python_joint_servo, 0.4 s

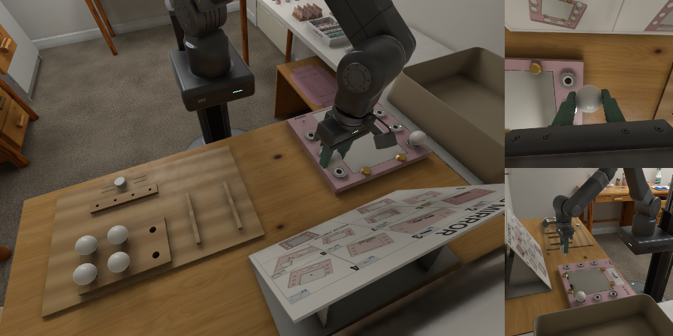R joints -22 49 76 -1 55 -165, 601 150 115, 0 -1 -100, 14 -99 1, 38. Torso joints 464. Base. Camera 858 -136 553, -56 19 -81, 36 93 -3
arm.servo_j([-0.390, 0.848, 1.333, -0.010, 0.963, -2.885])
arm.gripper.move(0.038)
torso.move(0.464)
base.move(0.000, 0.000, 0.000)

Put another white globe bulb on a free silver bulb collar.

arm.servo_j([-0.464, 0.899, 1.302, -0.001, 0.940, -2.921])
arm.gripper.move(0.032)
